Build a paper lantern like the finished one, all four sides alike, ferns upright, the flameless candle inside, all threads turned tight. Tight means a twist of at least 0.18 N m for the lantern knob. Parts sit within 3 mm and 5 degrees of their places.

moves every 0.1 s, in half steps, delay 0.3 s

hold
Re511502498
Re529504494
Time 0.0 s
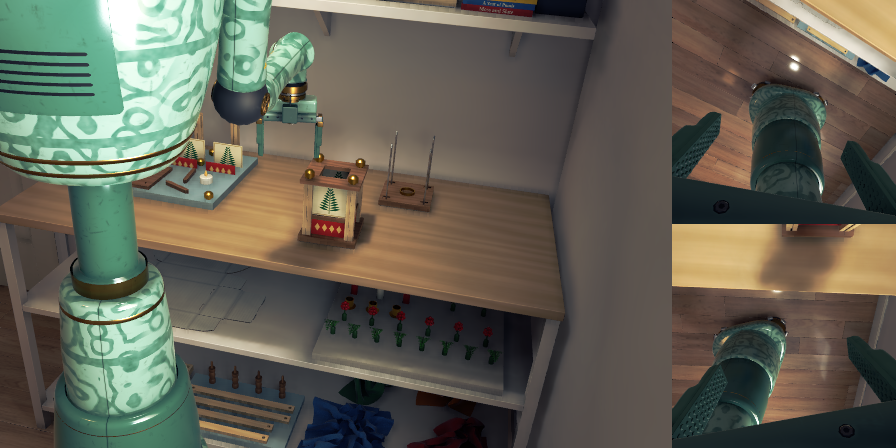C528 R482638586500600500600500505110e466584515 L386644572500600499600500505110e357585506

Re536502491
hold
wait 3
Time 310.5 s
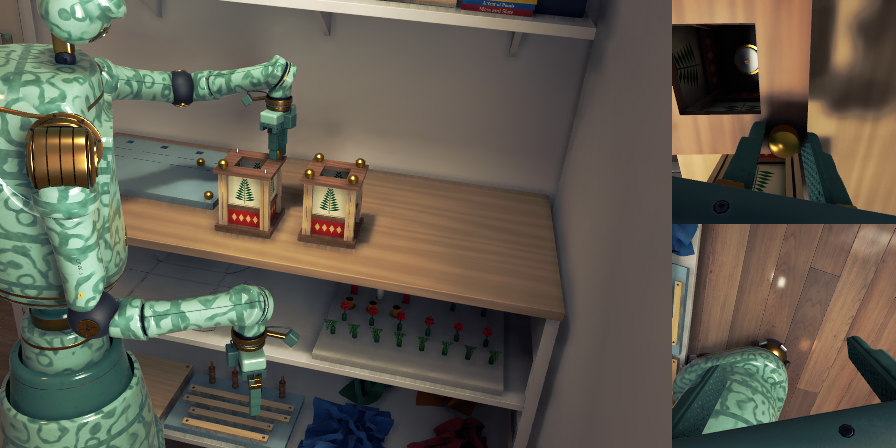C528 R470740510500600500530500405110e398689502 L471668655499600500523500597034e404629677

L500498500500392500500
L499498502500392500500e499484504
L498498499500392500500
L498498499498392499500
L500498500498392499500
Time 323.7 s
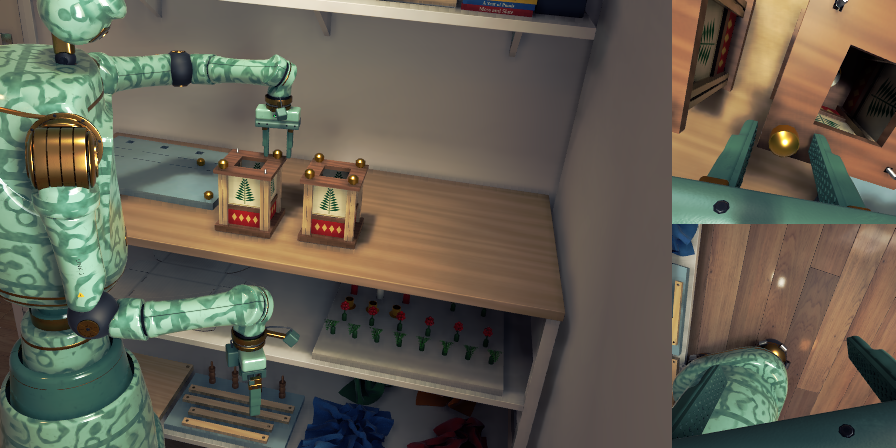C528 R470740510500600500530500405110e398689502 L471665655500600500400500506048e404617680

L462500542500472500500
L450518555500470500500
L441528564500466500500
L438530569500464500500
L438530569500466500500
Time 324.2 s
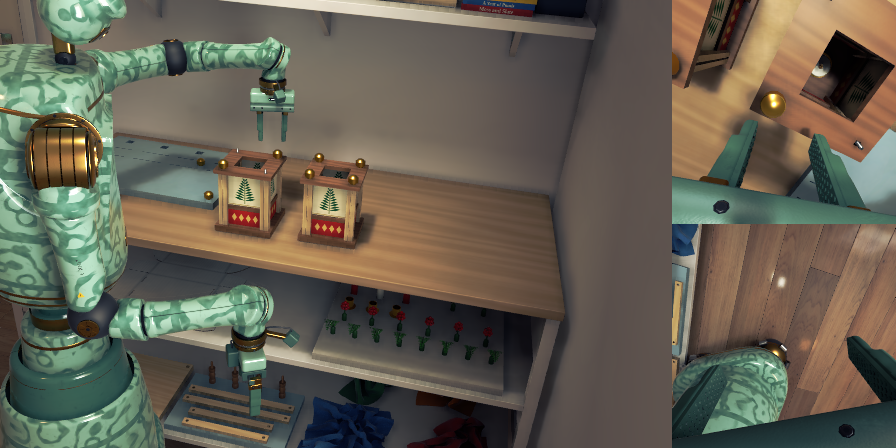C528 R470740510500600500530500405110e398689502 L466658660500600500400500490048e398613683

L437530566500466500500
L439530567500464500500
L438530569500464500500
L438532569500466500500
L439532567500466500500
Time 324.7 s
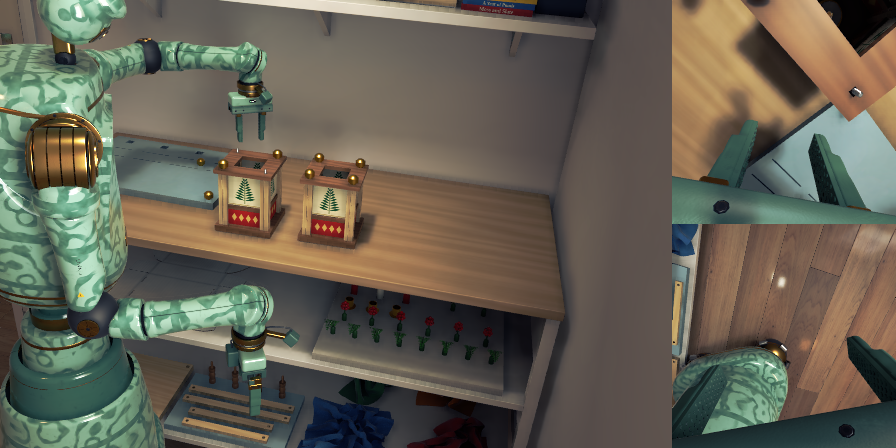C528 R470740510500600500530500405110e398689502 L449667679500600500409500458048e378616692

L439530567502464501500
L438530569502464501500
L436530567500466500500
L438530569500466500500
L439530567500464500500
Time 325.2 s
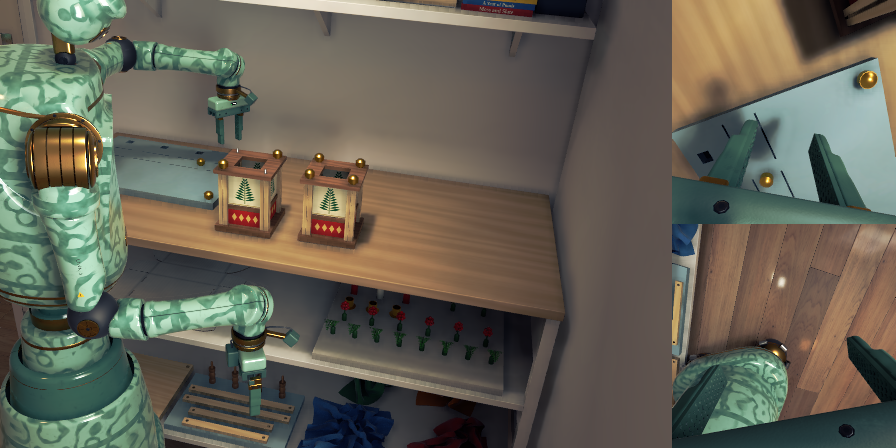C528 R470740510500600500530500405110e398689502 L430676699500600501431501427048e357616694

L439532567500464500500
L441534564500466500500
L452542552501468498500
L466550537503472500500
L482546521502480501500
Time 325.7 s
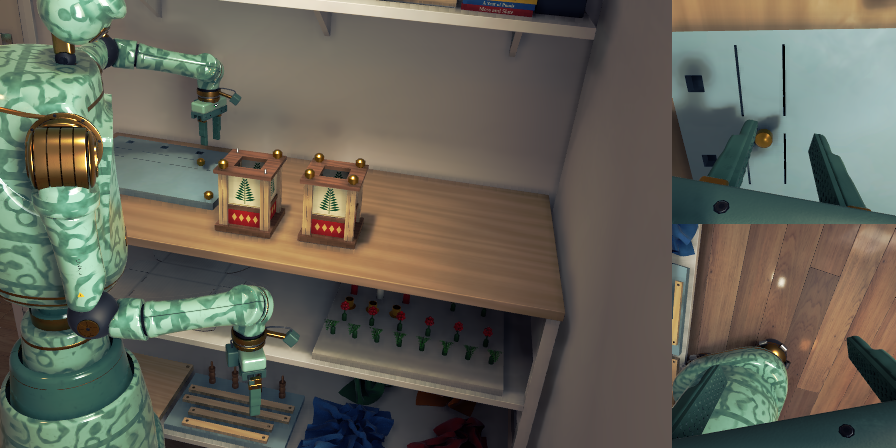C528 R470740510500600500530500405110e398689502 L413685718500600500459500409048e346614693

L493536507500488500500
L497520500
hold
hold
L501498498
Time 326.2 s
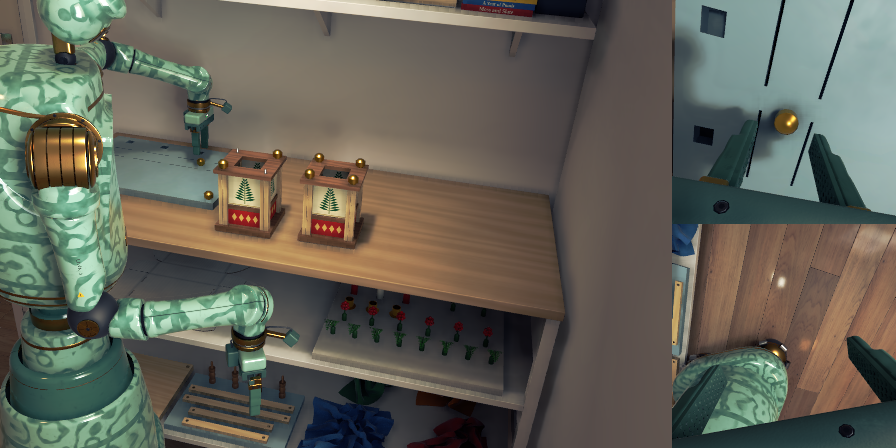C528 R470740510500600500530500405110e398689502 L406697725500600501478501402048e347616693

hold
L501498498
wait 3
L500520497497498500500
L498538496
L497540498
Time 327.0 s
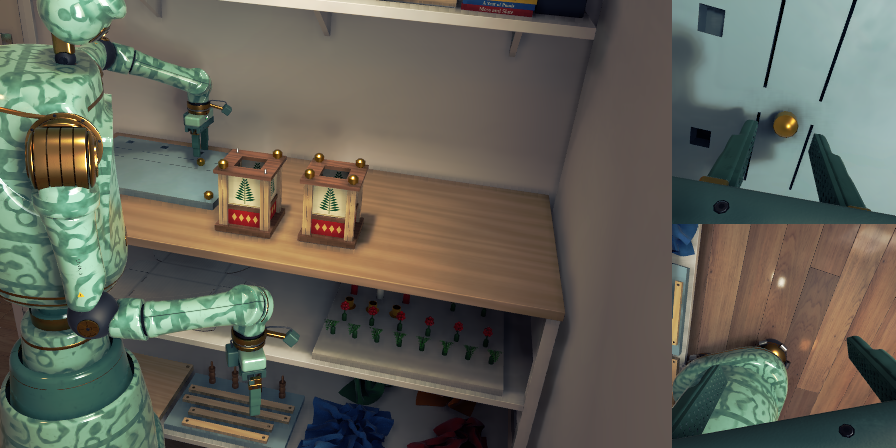C528 R470740510500600500530500405110e398689502 L406697725500600501478501402048e347616693

L498534499
L498520499
hold
L500498500
hold
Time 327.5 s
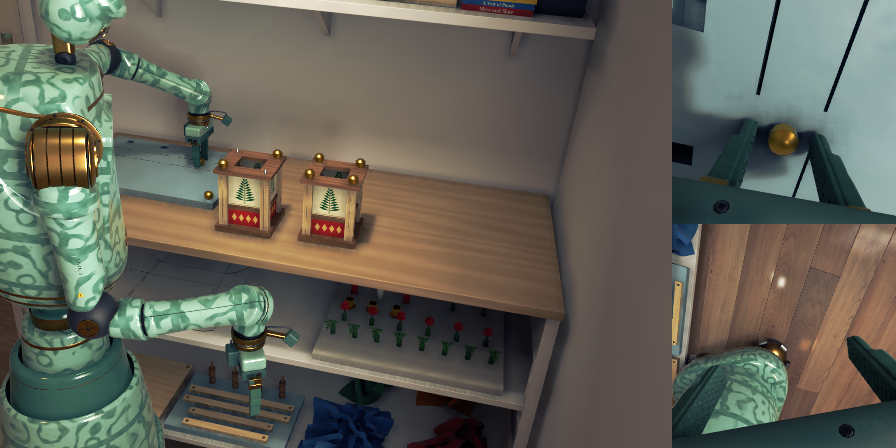C528 R470740510500600500530500405110e398689502 L406706725500600500479500402048e350619693

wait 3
L497500500
hold
hold
L500498500
hold
L500498500500498500492
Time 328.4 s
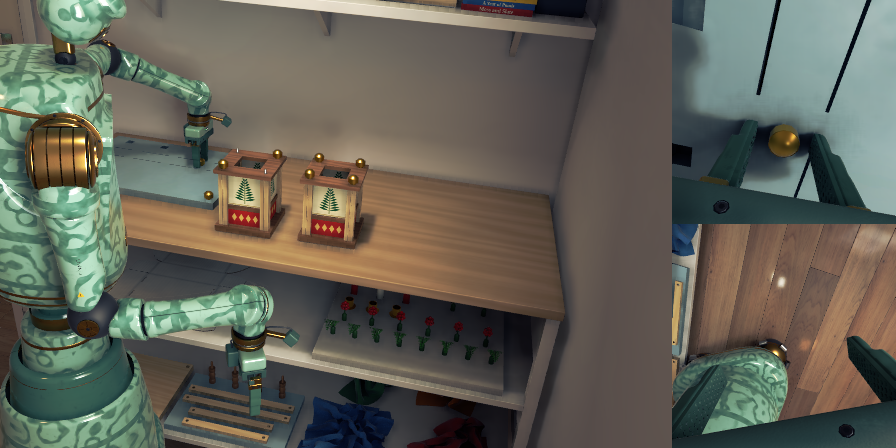C528 R470740510500600500530500405110e398689502 L406706725500600500479500402048e349619693

hold
L500500500500500500492
hold
L498500499500500500492
hold
L500498500500500500492
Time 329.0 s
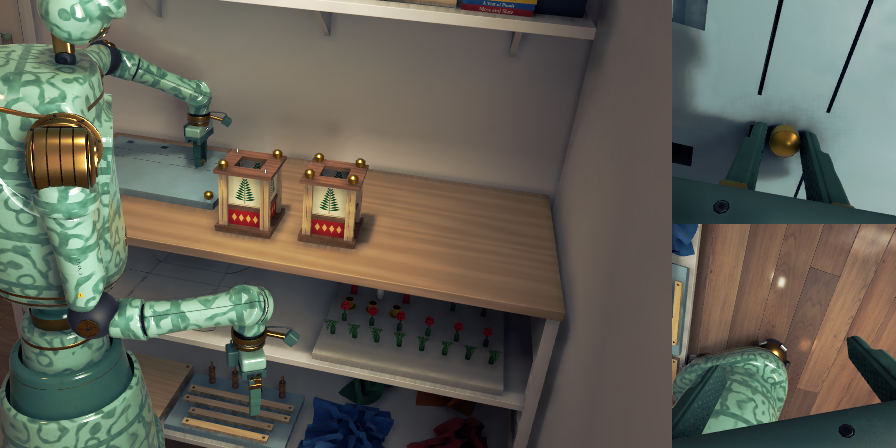C528 R470740510500600500530500405110e398689502 L406706725500600500480500402032e350619693

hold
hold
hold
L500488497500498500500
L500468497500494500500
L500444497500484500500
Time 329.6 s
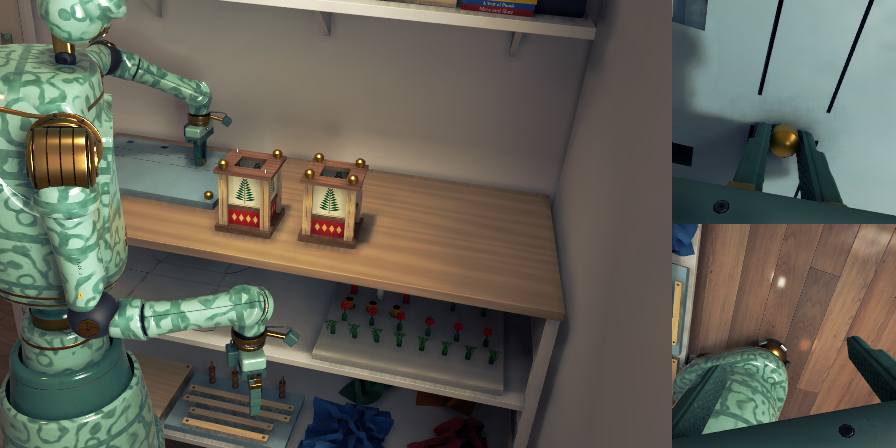C528 R470740510500600500530500405110e398689502 L406706725500600500480500402024e350619693

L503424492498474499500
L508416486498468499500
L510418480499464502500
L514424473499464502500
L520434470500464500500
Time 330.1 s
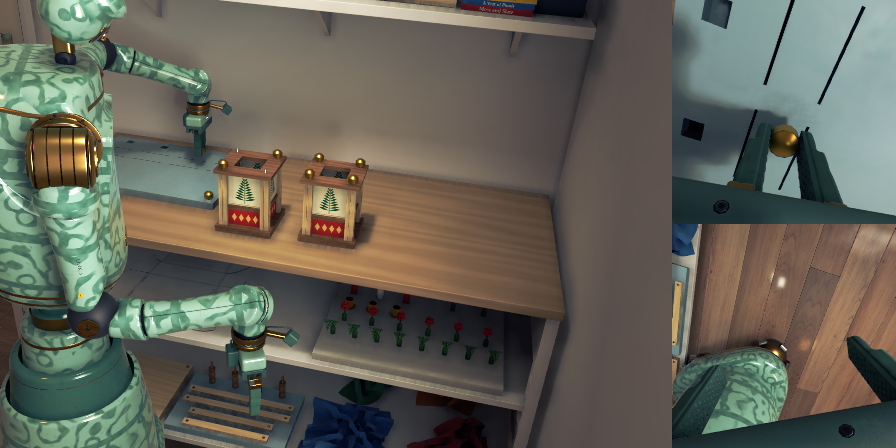C528 R470740510500600500530500405110e398689502 L406695724500600500492500400024e346615693

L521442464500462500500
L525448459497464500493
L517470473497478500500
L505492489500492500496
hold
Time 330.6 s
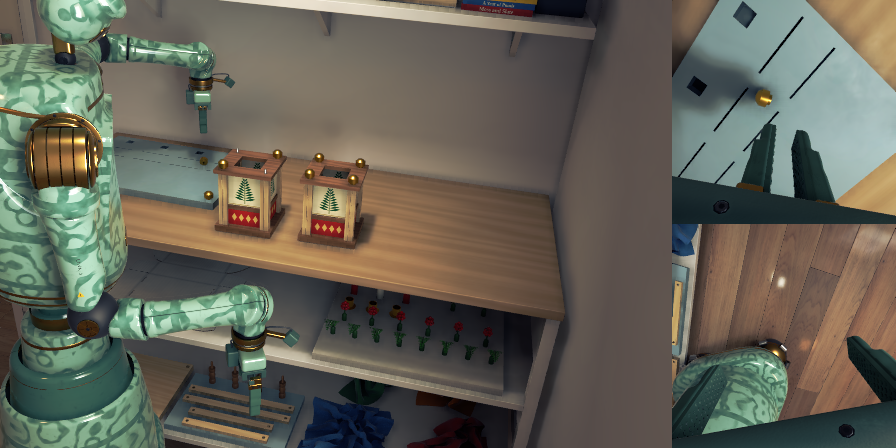C528 R470740510500600500530500405110e398689502 L412674715500600500530500405014e344612692

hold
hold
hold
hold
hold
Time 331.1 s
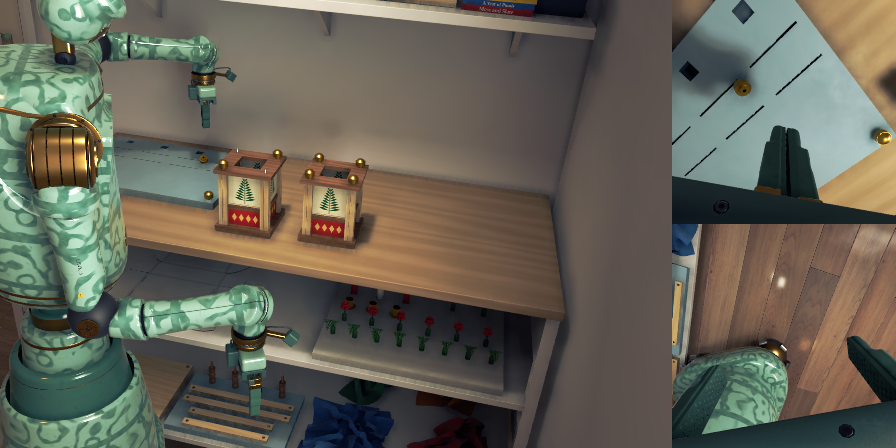C528 R470740510500600500530500405110e398689502 L413671713500600500536500407000e344612693

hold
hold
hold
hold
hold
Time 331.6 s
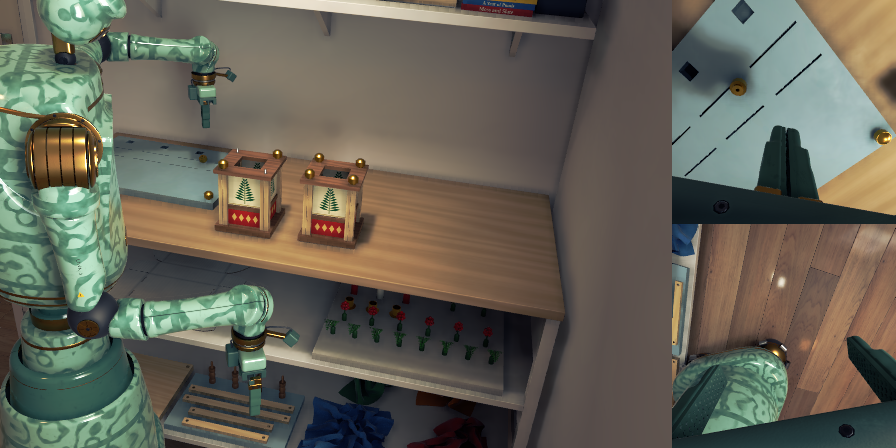C528 R470740510500600500530500405110e398689502 L413671713500600500536500407000e344612693

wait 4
L498512499500494503540
L497530500500488507500
L496544505496482512500
L494554508494476515500
L491554513495474516500
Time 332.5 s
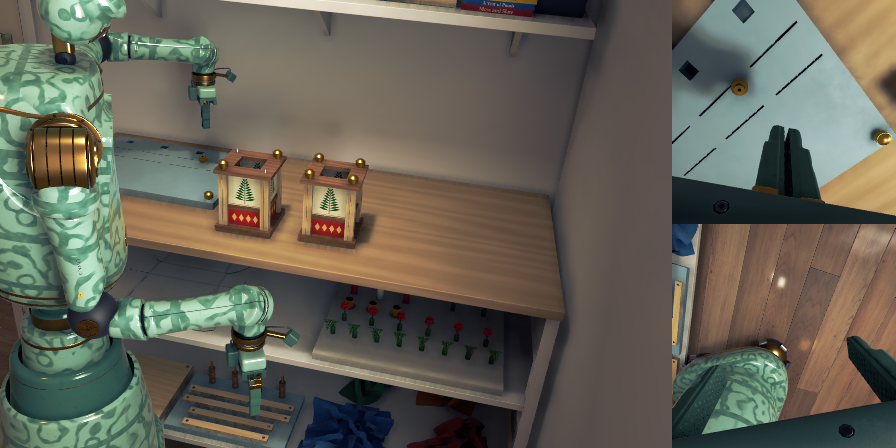C528 R470740510500600500530500405110e398689502 L413673713499600500538500407017e344612693

L489548519494474518500
L487540528493472517500
L486534532491472516500
L486524537491472516500
L483518540491472516500
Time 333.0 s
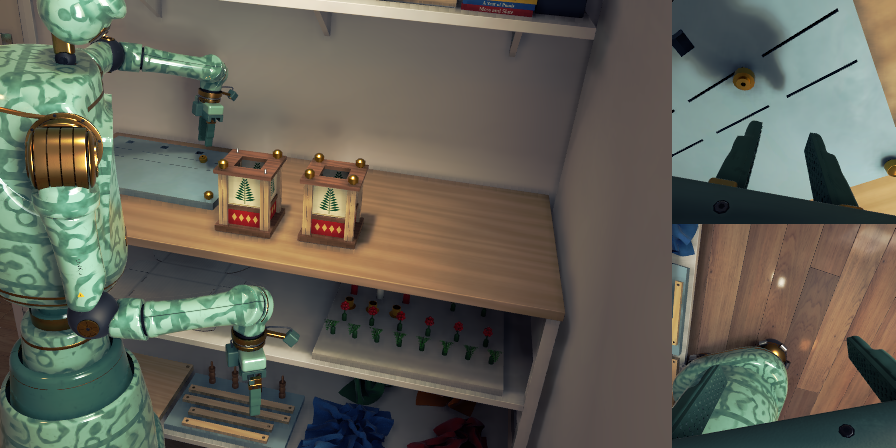C528 R470740510500600500530500405110e398689502 L411687717484598492559503419040e356619694

L485514538491476513500
L488514533492480511500
L493518520494484508500
L498518506496490505500
L497510500498496503500
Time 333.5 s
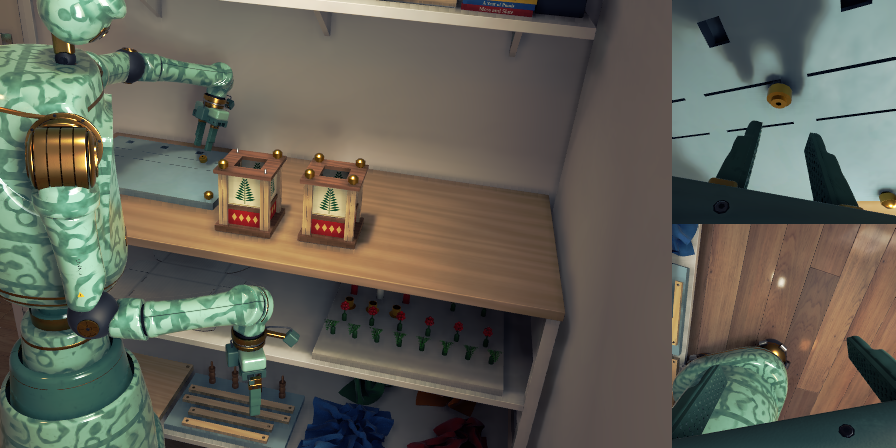C528 R470740510500600500530500405110e398689502 L407694727474594477577505437040e371625692

hold
hold
hold
L502518504503500500500
L504536505
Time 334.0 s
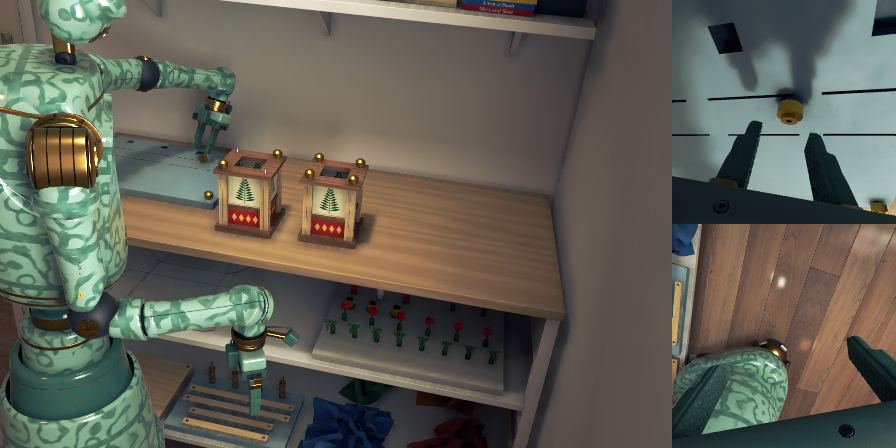C528 R470740510500600500530500405110e398689502 L406697729473592472581506442040e376627690

L503538502501500498500
L503530502
L500516500501500498500
hold
L499500502
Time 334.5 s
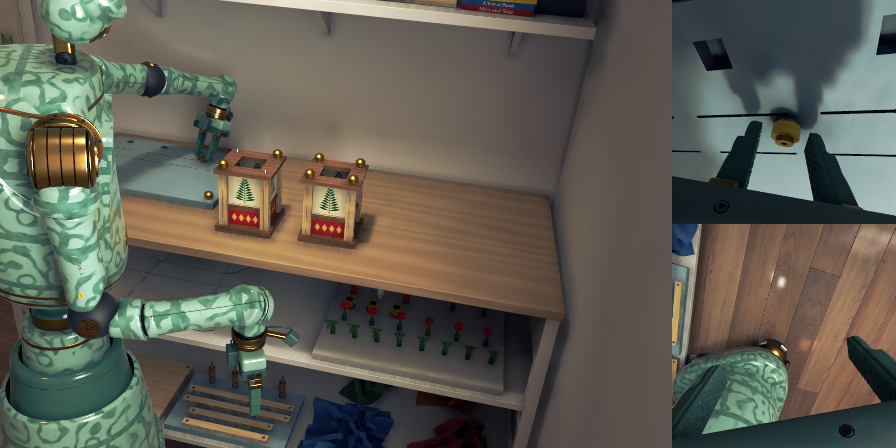C528 R470740510500600500530500405110e398689502 L407704729473593473581506442040e382632688

hold
hold
L500498500500500500492
L498498499
hold
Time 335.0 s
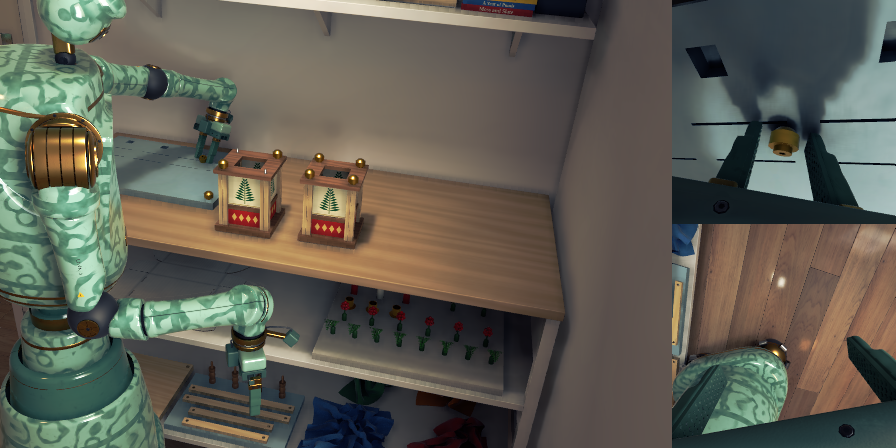C528 R470740510500600500530500405110e398689502 L407705729474593473581506442040e382632687

L500500500500500500492
L500498500
L500498500500500500492
hold
hold
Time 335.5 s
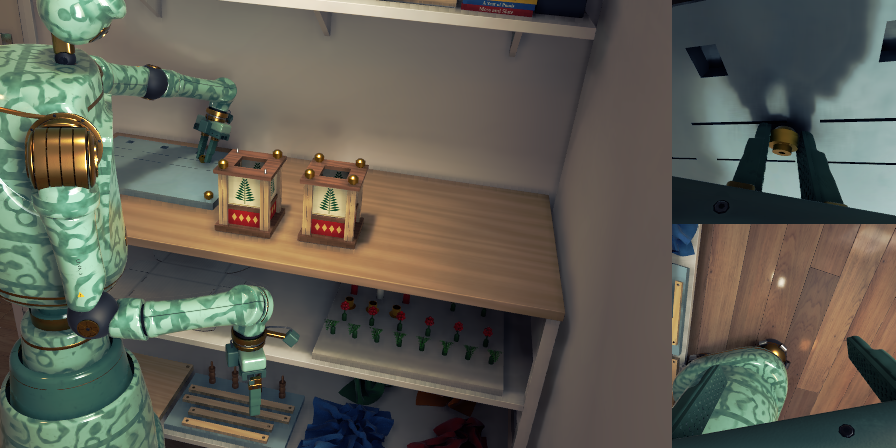C528 R470740510500600500530500405110e398689502 L407705729474593473581506442025e382632687

L498496499
L498480499501500498500
L500466497504500498500
L503466492506504495500
L506474485511508491500
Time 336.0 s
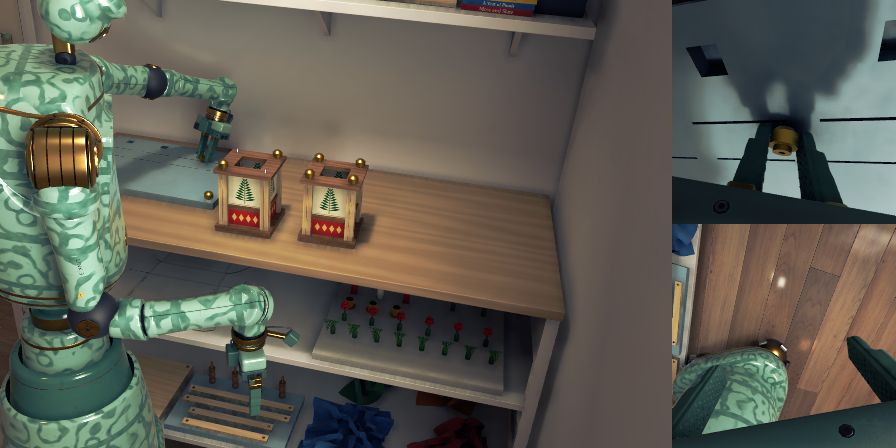C528 R470740510500600500530500405110e398689502 L407704729474593473581506442024e382632688

L508486479515510486500
L512494474519512481500
L514498471521516478500
L515500469521516478500
L516500467519516477500
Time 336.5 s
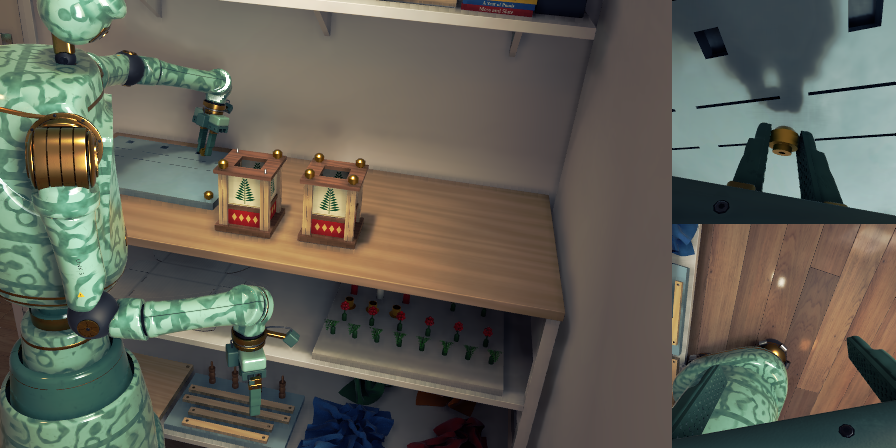C528 R470740510500600500530500405110e398689502 L408698726480597486578507437024e365625692

L516500467520516475500
L514498468520516475500
L515498466518516476500
L516498467518516476500
L516498467517516473500
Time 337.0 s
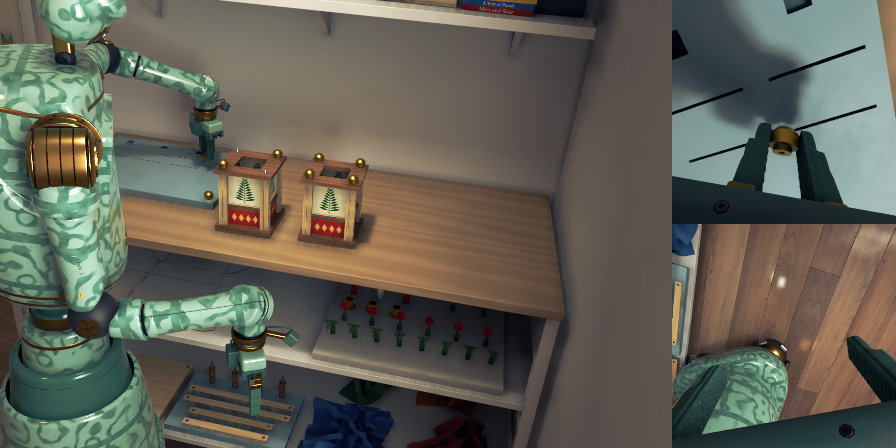C528 R470740510500600500530500405110e398689502 L413698717504599510567505426024e346617693

L515498466517516473500
L516496467517516473500
L517496466514518473500
L516496465513518472500
L516494465514516471500
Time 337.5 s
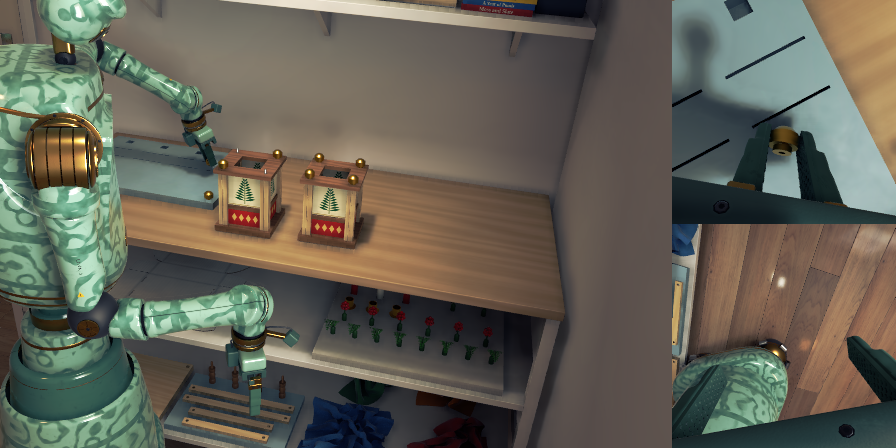C528 R470740510500600500530500405110e398689502 L418698708530592524556503417024e338611691

L516494465514516471500
L516496465513518472500
L516498467513518472500
L514506471509514474500
L512514474506512477500
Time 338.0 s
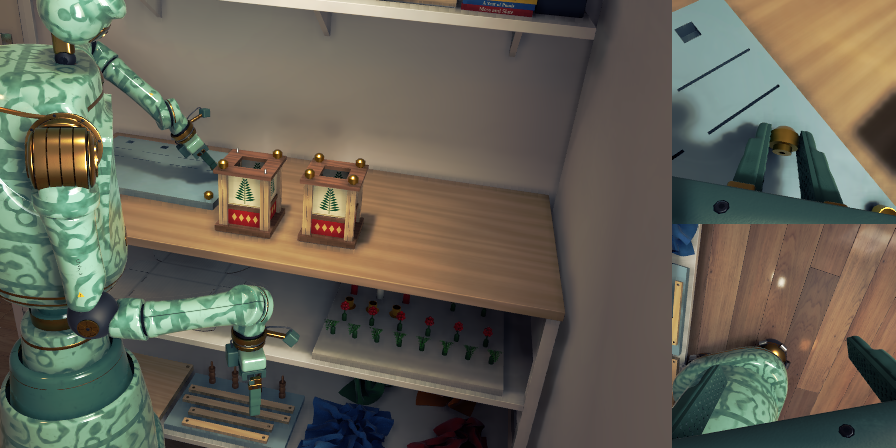C528 R470740510500600500530500405110e398689502 L422697698557577528542501409024e335610690

L509522481505510486500
L504524491503506492500
L502516497
hold
L498498499
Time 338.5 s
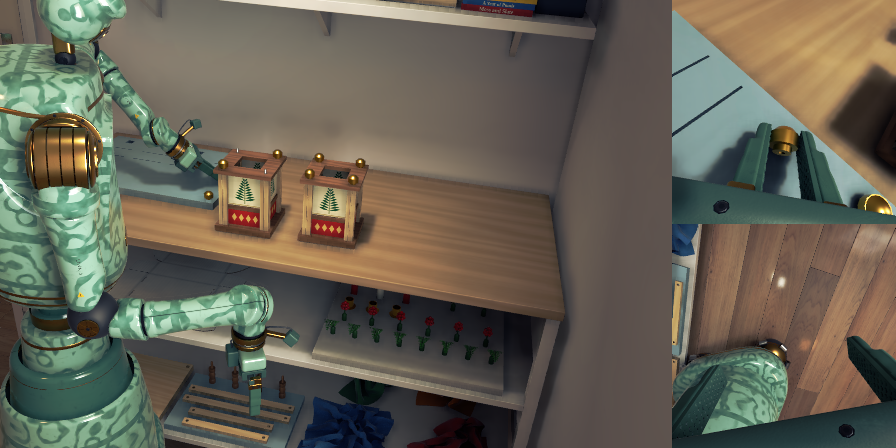C528 R470740510500600500530500405110e398689502 L425702692572564525533500406024e337614691

hold
hold
L500502500
L500506500
L500508500
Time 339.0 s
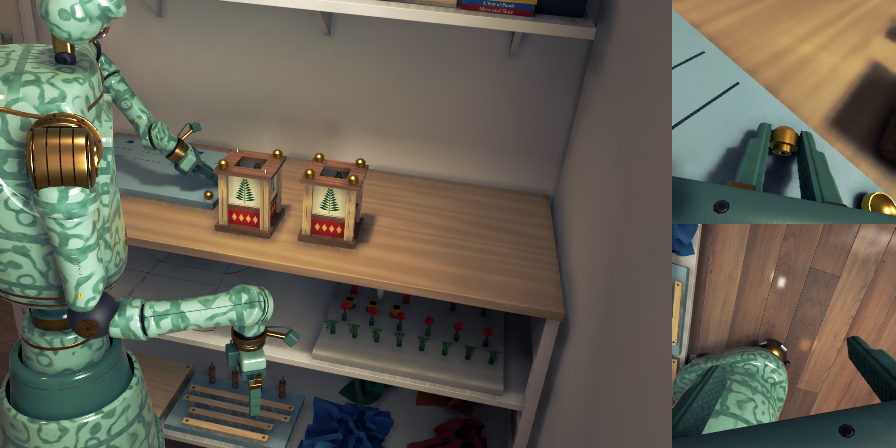C528 R470740510500600500530500405110e398689502 L425703692572564525533500406024e338614691

L500508500
hold
hold
hold
L500498500500500500517
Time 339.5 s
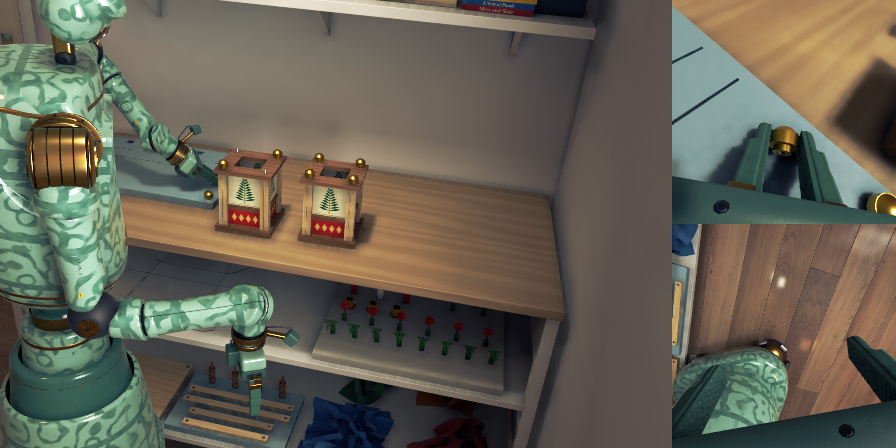C528 R470740510500600500530500405110e398689502 L425705692572564525533500405024e339615691

hold
hold
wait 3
L497498500500498503500
L497492500498498506500
L500490500495500514500
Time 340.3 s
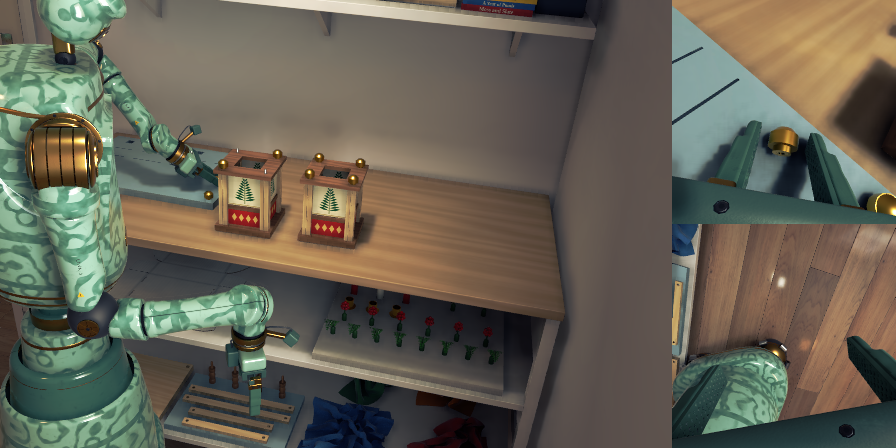C528 R470740510500600500530500405110e398689502 L425705692572564525533500405041e339615691

L500494500494502523500
L500496500492502529500
L500498500489500532500
L498500499488500533500
L498500496487500535500
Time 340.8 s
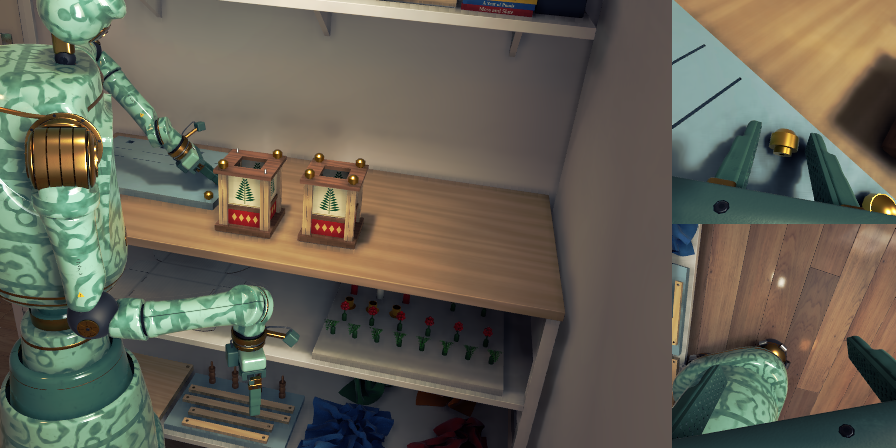C528 R470740510500600500530500405110e398689502 L425703692563574523533501406041e338614691

L498500496487500535500
L497500498487500535500
L497500498487500535500
L497498498489500536500
L497500498489500536500e551514505
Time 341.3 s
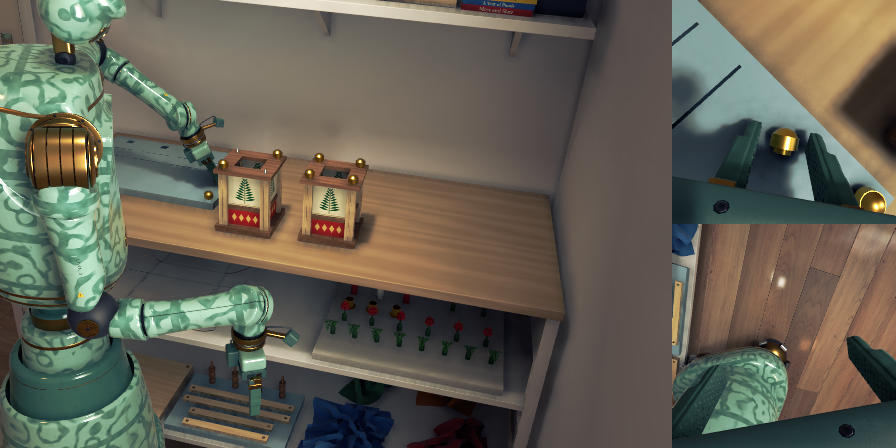C528 R470740510500600500530500405110e398689502 L425703692536592513533500406041e344616692

L498500499487500535500
L498498499488500533500
L497500498490500535500
L498500499489500536500
L498500499489500536500
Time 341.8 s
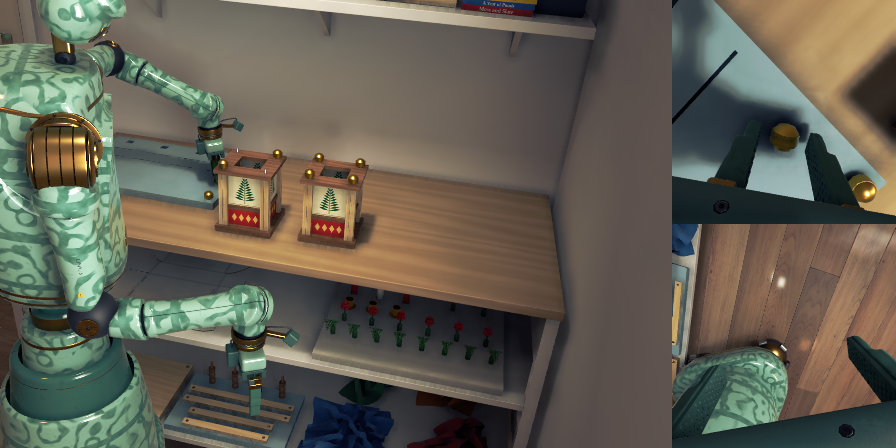C528 R470740510500600500530500405110e398689502 L425703692507600502533500405041e354620693

L498500499490500535500
L498500499490502535500
L498502499490502535500
L498502499490500535500
L497500500491500533500
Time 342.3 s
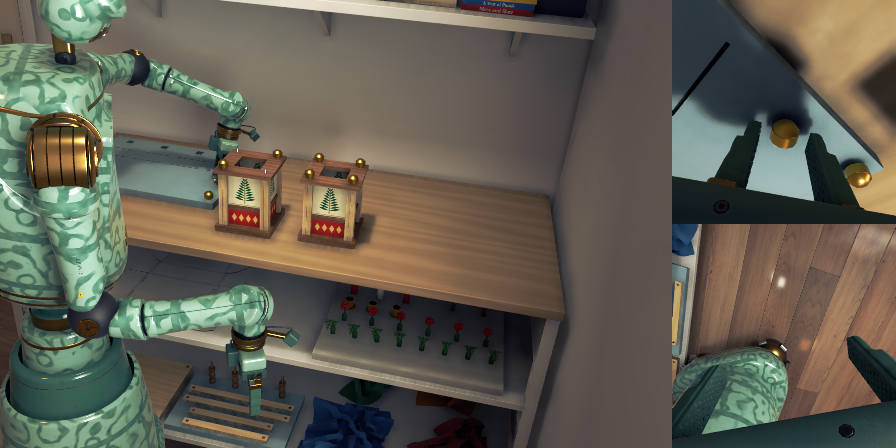C528 R470740510500600500530500405110e398689502 L424703691474596490533499405041e371625692

L497502500490500530500
L498502499491500526500
L498500499494500518500
L498498499497500510500
hold
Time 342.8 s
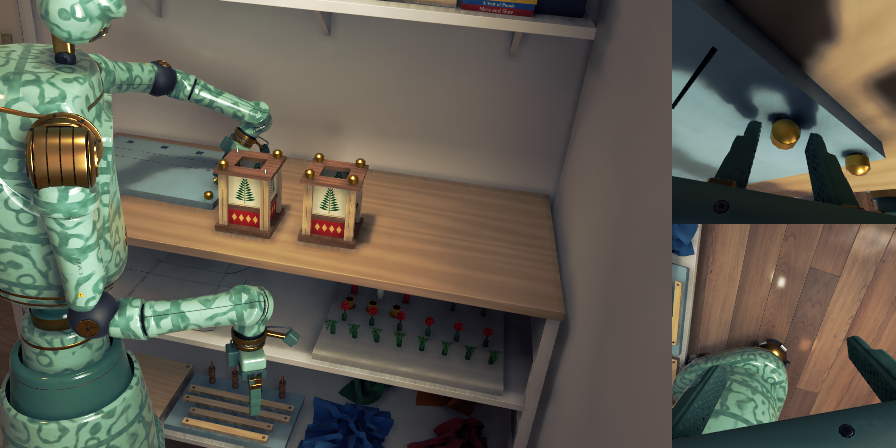C528 R470740510500600500530500405110e398689502 L424703691446582481532499405041e390629685

hold
hold
L502506501503500500500
L503510502
L502508501501500498500
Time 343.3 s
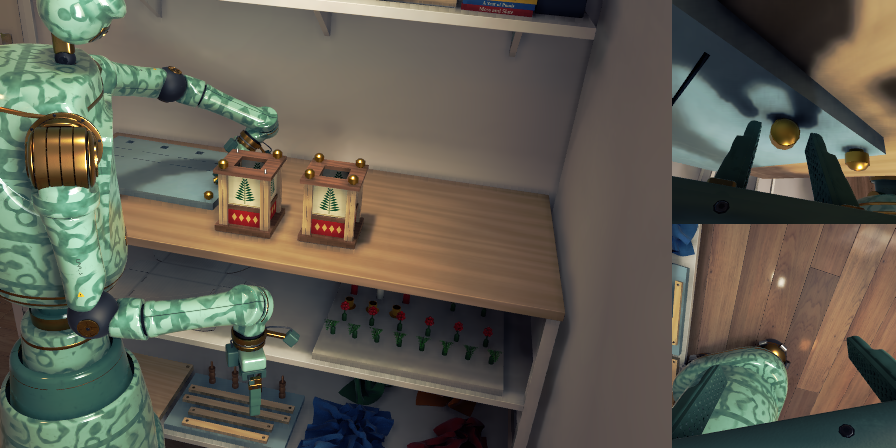C528 R470740510500600500530500405110e398689502 L424703691438576478532499405041e396631682

hold
hold
hold
L498498499500500500492
hold
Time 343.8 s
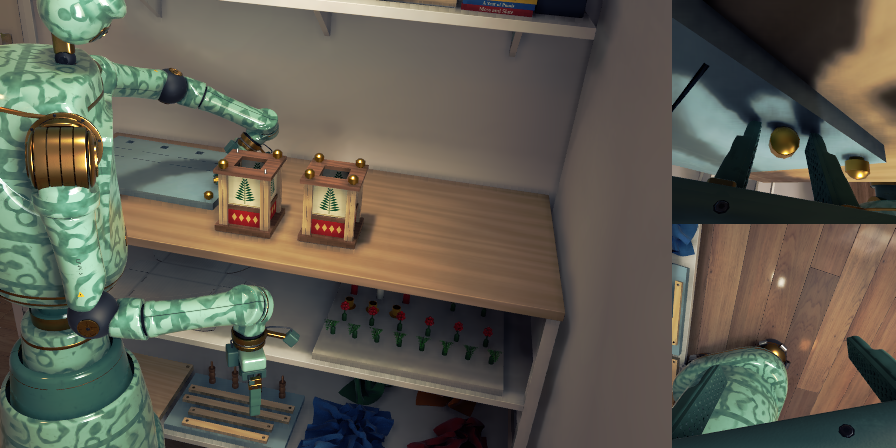C528 R470740510500600500530500405110e398689502 L424705692439576479532501405041e396632681

L500500500500500500492
L500500500
L500500500500500500492
hold
L498498499500500500492
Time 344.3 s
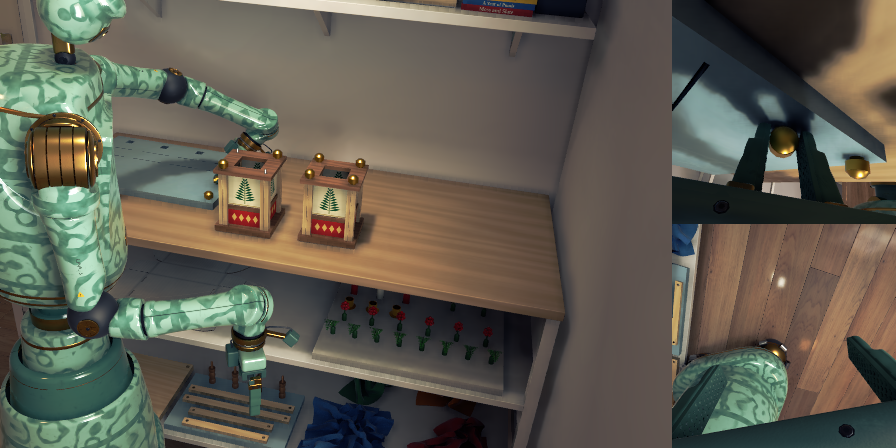C528 R470740510500600500530500405110e398689502 L424705691439576479532501405025e396632681

L500492500501500496500
L500486500503500492500
L498486499506500485500
L500492500508500476500
L500494500510500470500
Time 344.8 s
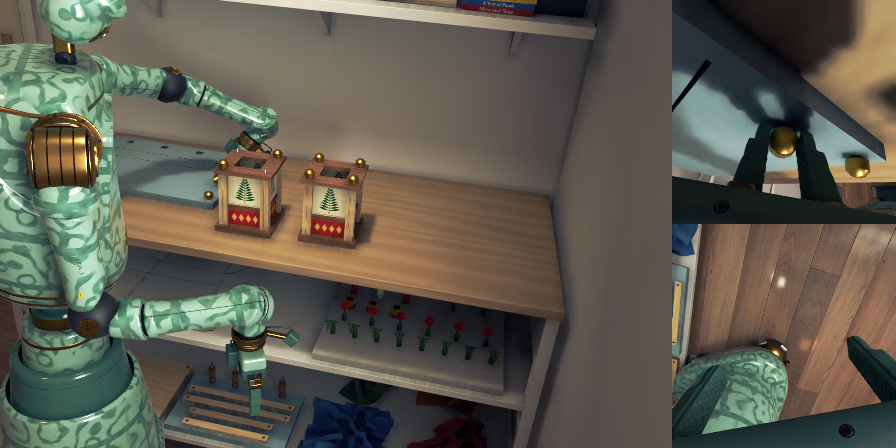C528 R470740510500600500530500405110e398689502 L424704691441578480532501405024e394630683

L500494500510500465500
L500494500510500465500
L500496500510500465500
L500496500510500465500
L500496500510500465500
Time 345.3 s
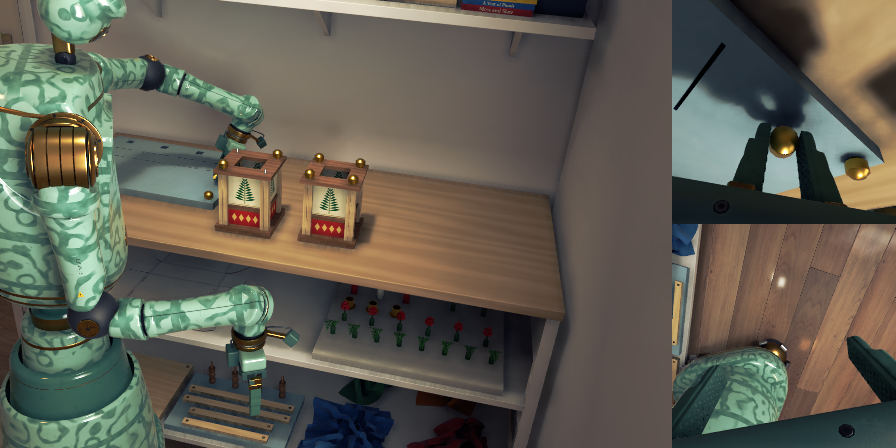C528 R470740510500600500530500405110e398689502 L424702692465593489532501405024e376626691

L501496498510498465500
L500498497511498464500
L500498500511500464500
L500498500510500465500
L500500500510500465500
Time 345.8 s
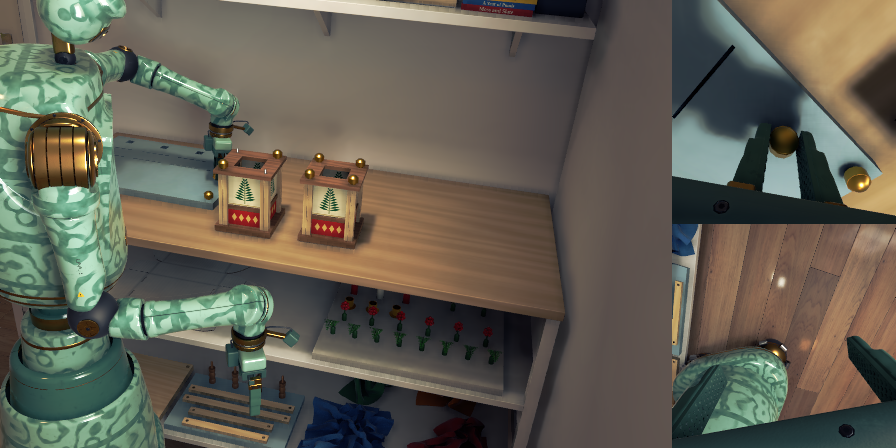C528 R470740510500600500530500405110e398689502 L425702691498600500533501406024e358621693

L500500500512500467500
L500498500512500467500
L500500500511500464500
L500500500511500464500
L501500498511500464500
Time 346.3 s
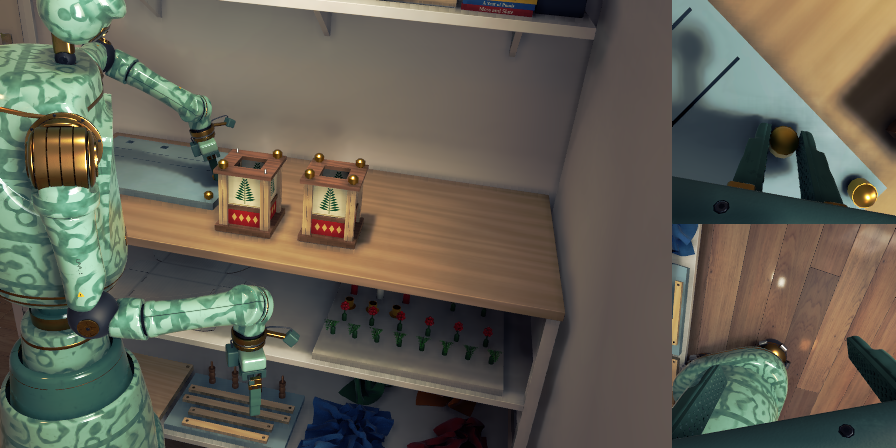C528 R470740510500600500530500405110e398689502 L425702692530595511533501406024e344616692

L501500498510500465500
L500500500512500467500
L500502500511500468500
L500500500510502470500
L500500500509502477500
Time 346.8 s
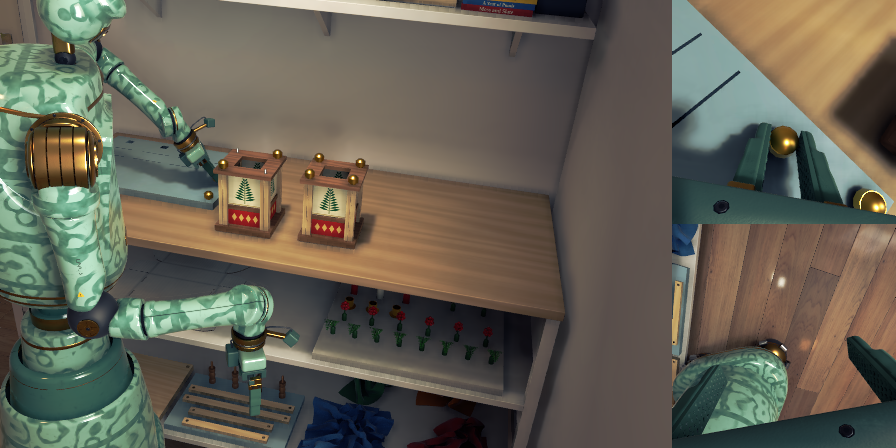C528 R470740510500600500530500405110e398689502 L425702692559578521534500406024e338613691

L501500498506500485500
hold
hold
hold
L502500501
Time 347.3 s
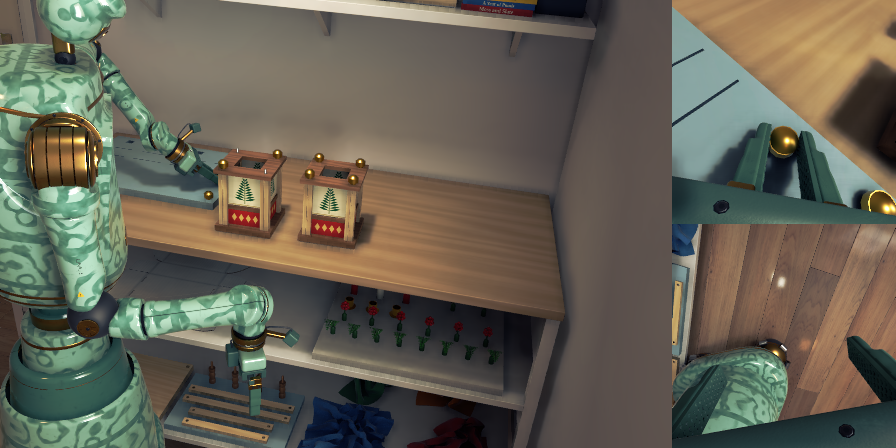C528 R470740510500600500530500405110e398689502 L425703691572564525533500406024e338615691

L502504501
L500506500
L498506499
hold
hold
hold
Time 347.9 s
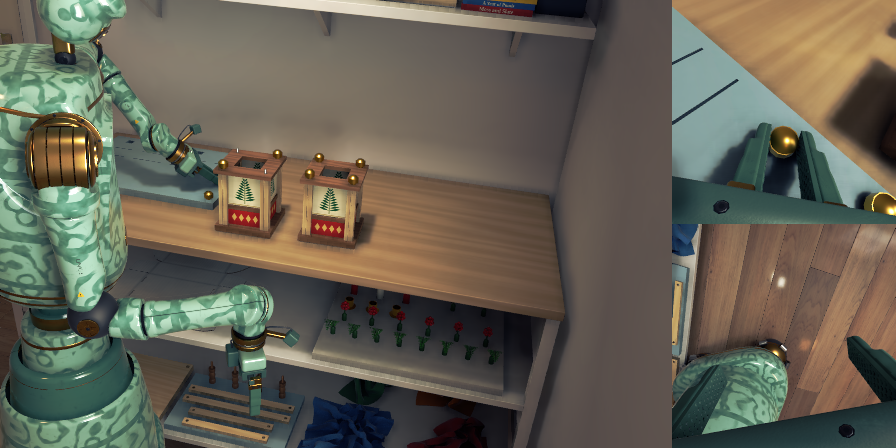C528 R470740510500600500530500405110e398689502 L425704692572564525533500406024e339615691

L500500500500500500523
hold
hold
hold
L498492499
L497482500499498502500
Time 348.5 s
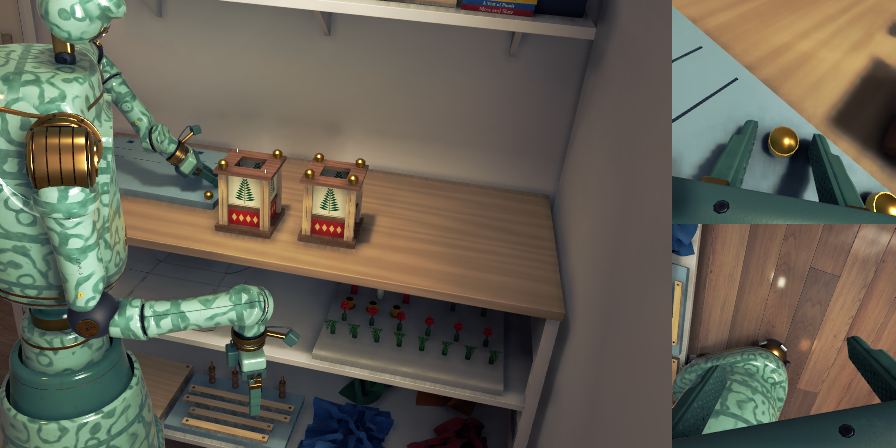C528 R470740510500600500530500405110e398689502 L425705692572564525533500406047e339616691

L497472500497494508500
L497466500494490515500
L496462502492486521500
L496460502490484525500
L494460501487482528500
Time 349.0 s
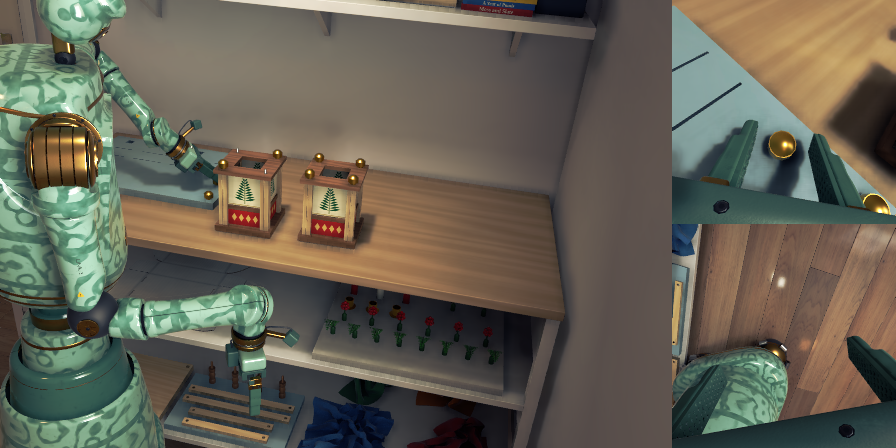C528 R470740510500600500530500405110e398689502 L425700692569568526536500407047e337613691

L494460498486482527500
L497462498486482527500
L498464499484482525500
L501472498484484523500
L506482499486486519500
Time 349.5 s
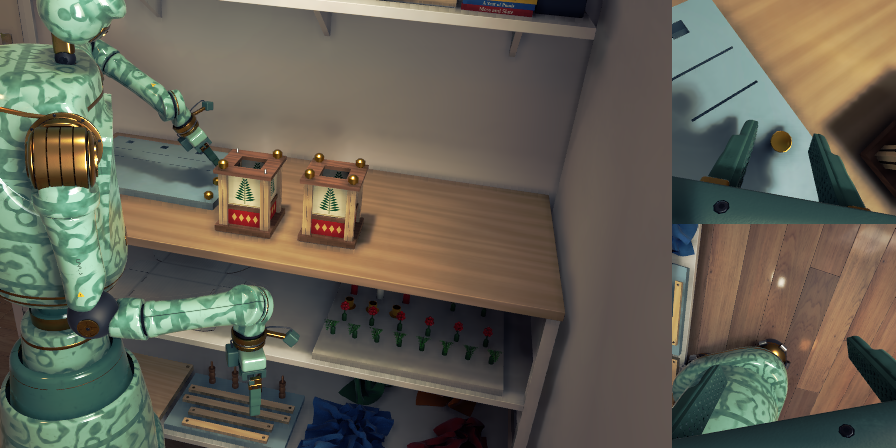C528 R470740510500600500530500405110e398689502 L424688692543586527552500415047e336609691

L507498500486486519500
L506516499486486519500
L501532498483484520500
L498540496482482521500
L496540495482484521500
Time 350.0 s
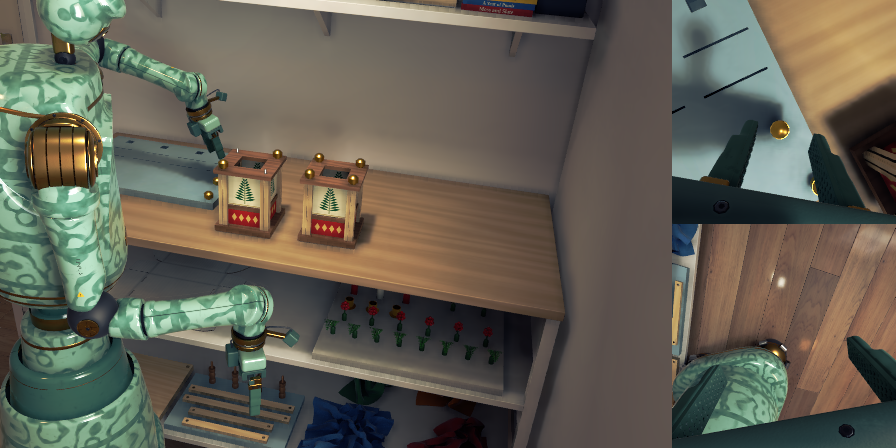C528 R470740510500600500530500405110e398689502 L425685692522596518563500423047e344614692

L496538495483486517500e533518502
L495532496485488514500e529510501
L498522499490492510500
L498514499494494505500
hold
